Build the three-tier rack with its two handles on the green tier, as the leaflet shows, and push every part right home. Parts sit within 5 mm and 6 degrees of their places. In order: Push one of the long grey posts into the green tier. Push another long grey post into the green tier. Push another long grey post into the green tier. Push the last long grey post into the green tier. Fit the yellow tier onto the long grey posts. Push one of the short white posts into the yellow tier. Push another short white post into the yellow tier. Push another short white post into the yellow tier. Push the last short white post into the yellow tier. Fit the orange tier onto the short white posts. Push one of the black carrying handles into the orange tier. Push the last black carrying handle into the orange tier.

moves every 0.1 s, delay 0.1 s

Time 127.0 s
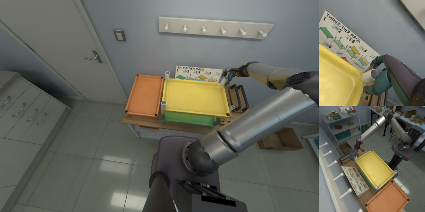C561 R625655394501600500511500599067t515506624i524587625m506587625r490540563l478540558e598559294

R511457491r500500502l501500501
R524480484500502500500r500500502
R534510478500503500500
R540539474500504500500
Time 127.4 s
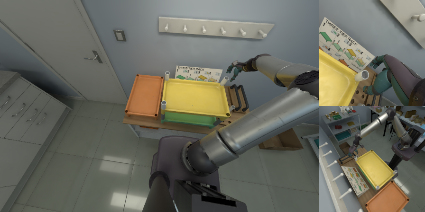C561 R630644391501600500512500599067t515506624i524587625m506587625r490540565l479540559e598556289

R540552475500504500500
R538557475500505500500
R536559476500505500500
R535559476500505500500
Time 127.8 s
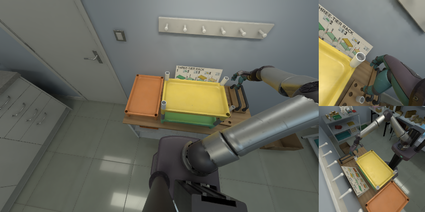C561 R643661383500600499517500599067t515506624i524587625m506587625r490540566l479540559e608566287

R535559476500505500500
R535559476501505500500
R536559476501505500500
R535559477501504500500
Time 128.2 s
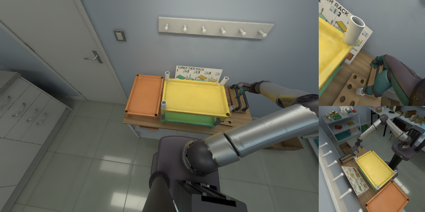C561 R655681375500600500522500598067t515506624i524587625m506587625r490540566l479540559e617580285

R533557478500503500500
R526552482
R518545487
R510536492500501499500
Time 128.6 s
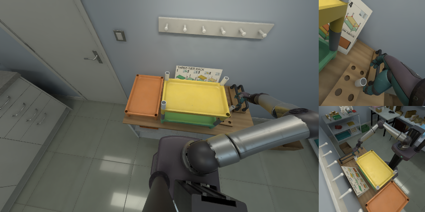C561 R666700369499600500525500597067t515506624i524587625m506587625r490540566l479540559e623596283

R504527496
R501516498
R499508499
hold
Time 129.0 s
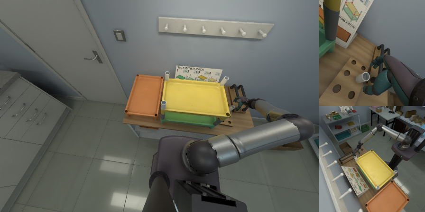C561 R668709367500600500526500597067t515506624i524587625m506587625r490540566l479540559e625602283

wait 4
R499498500
hold
hold
R499507500t500505500i500495500m500495500
R499517501
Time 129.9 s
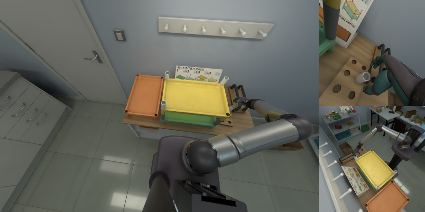C561 R668709367500600500526500597067t515506624i524587625m506587625r490540566l479540559e625603283

R499526501i500495500m500495500
R499530501t500504500i500495500m500495500
R499526500t500504500i500495500m500495500
R499521499t500504500i500495500m500495500
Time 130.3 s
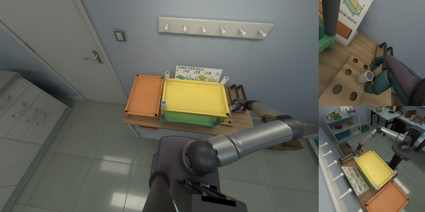C561 R668718368500600500526500597054t515512624i524580625m506581625r490540566l479540559e625611284

R499512499t500504500i500495500m500495500
R499506499t500504500i500495500m500495500
Rt500504500i500495500m500495500
Rt500504500i500495500m500495500
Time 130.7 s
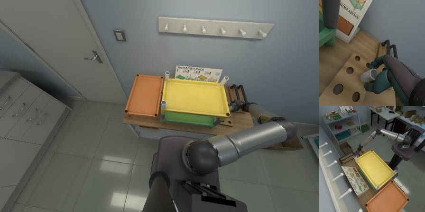C561 R668722368500600500526500597043t515516624i524574625m506574625r490540566l479540559e625614285

Rt500504500i500495500m500495500
Rt500505500i500495500m500495500
Rt500505500i500495500m500495500
Rt500505500i500495500m500495500
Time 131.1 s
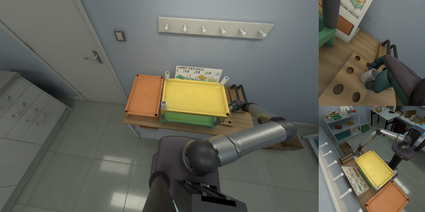C561 R668722368500600500526500597032t515521625i524568626m506568625r490540566l479540559e625614285

Rt500505500i500495500m500495500
R499496499t500501500i500499500m500499500
R499486499t500508498i499497499m500497498r500500499
R499472499t501515496i499494498m500494497r500500497l500500497
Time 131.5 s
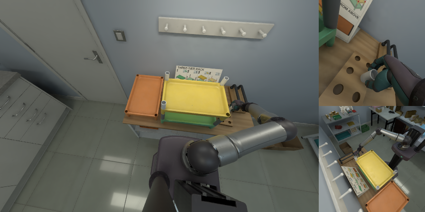C561 R668722368500600500526500597029t515522625i524565626m506566626r490540566l479540559e625613285

R499458499t501519495i499492497m500492496
R498450498500501500500r500500497
R496446496500505500500i499491498m499491497r500500497l501501498
R492444493500509500500i499491498l501501498
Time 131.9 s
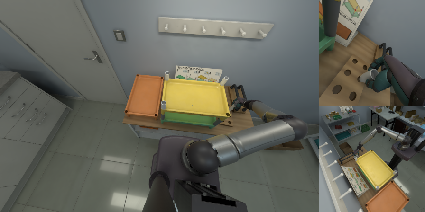C561 R668709368500600500526500596026t515525624i524565625m507566625r490540563l479540556e624600283

R484444488500516500500r500500497l501501498
R477445483500522500500t502518496m500491497l500500498
R471449478500528500500r500501497l500500498
R469453475500530500500
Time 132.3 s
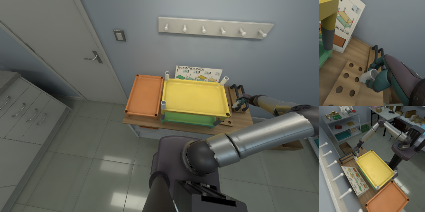C561 R662691364500600500544500590026t515524624i524564625m506565625r490540560l479541554e614575286

R468456473500532500500r500501498l500501498
R468456473499532500500
R468456473499533500500r500501498
R468455473499532500500
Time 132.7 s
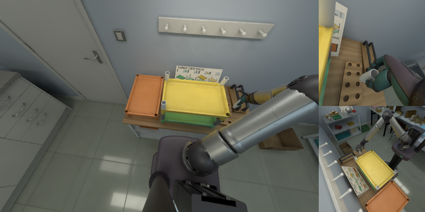C561 R652677356500600500573500569026t515525624i524564625m506565625r490541557l478541552e590554298

R468456474500532500500
R469457475500531500500e406481531
R469457475500531500500e408489525
R469457474499532500500e411495519
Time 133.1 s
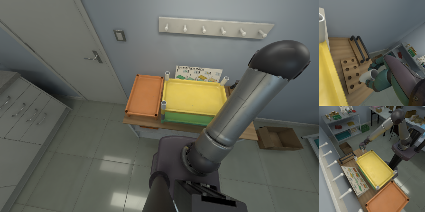C561 R642663347500600501592500538026t515525624i524564625m506565625r490542556l478542551e560546308

R467455473499532500500e412500513
R465455472499531500500e417504506
R462457470499528500500e424503495
R459462467499523500500
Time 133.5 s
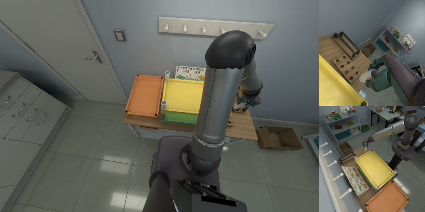C561 R632648338500600501600500503026t515525624i524564625m506565625r490542556l478542551e533546310

R461475468498516500500
R466489472498509500500
R477504481498504500500
R488513490
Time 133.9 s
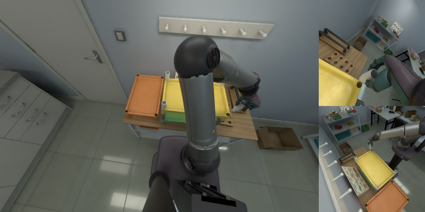C561 R619641328500600501599500484026t515525624i524564625m506565625r490542556l478542551e518545305

R496513495
hold
Rt503518495i498491497r499501499l500500499
R500500499
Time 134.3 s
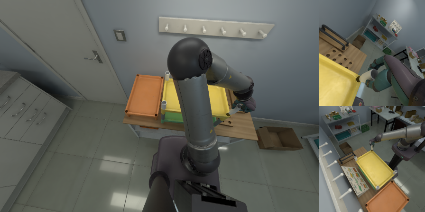C561 R617644327500600500599500484026t515525624i524564625m506565625r490542556l478542551e518546306

hold
hold
hold
hold
R502500498
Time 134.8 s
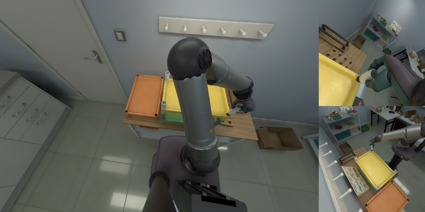C561 R617644327500600500599500484026t516525624i524565625m506565625r490543555l478542551e518546306

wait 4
Rt501518495l501499502
hold
hold
Rl501499501
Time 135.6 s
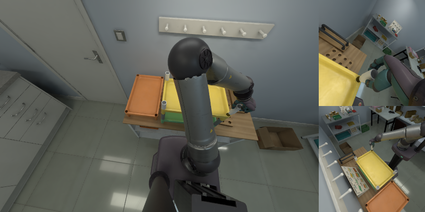C561 R617645327500600500599500484026t516525624i524565625m506565625r490543556l478541552e518546306

Rl501499501
Rt502518495
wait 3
R502504499501500500500
R502508499
R502513499
R502514499501500500500
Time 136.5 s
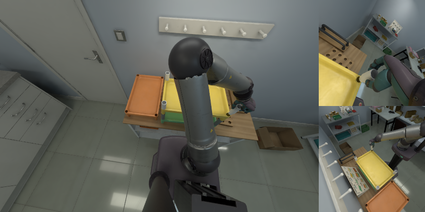C561 R618646327500600500599500484026t516525624i524565625m506565625r490543556l479540552e519547308

R501514499
R501512498
R500511498
R500511498
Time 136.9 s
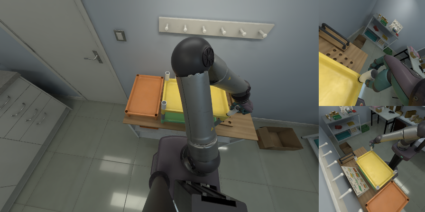C561 R618651327500600501599500484026t516525624i524565625m506565625r490543556l479540552e521548310

R500513498
R501515498
R501515499
R501514499
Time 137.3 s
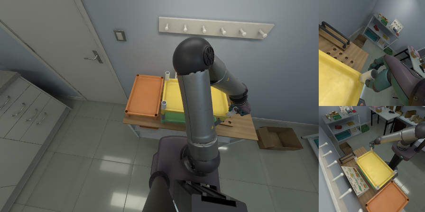C561 R618655327500600501599500484026t516525624i524565625m506565625r490543556l479540552e522550313

R501509499
R500505498
R500503498
hold
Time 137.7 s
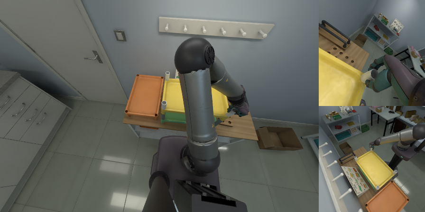C561 R618658327500600501599500484026t516524624i523564625m506565625r490543556l479540552e523551314

hold
R500502498t501509498i499496499m500496499l500499501
Rt500501500i500500501m500499500l500500501
R500501498t500498500i500502500m500502500l500501500
Rt500496500i500504500m500504500l500501500
Rt500490500i500513499m500513500r500499502l501500501
R501499499t500489500i500514500m500514500r501497503
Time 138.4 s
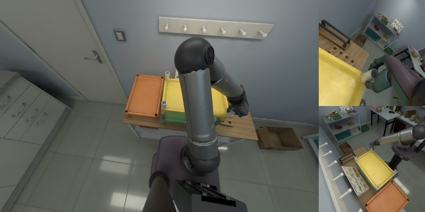C561 R618658327500600501599500484036t516519624i523570625m506570625r490543556l478540553e523551314

Rt499494500i500510500m500510500r500498506l501498503
R501497499t499499500m500503500r500499504l501499505
R501489499r500500503
R500479499r500500502
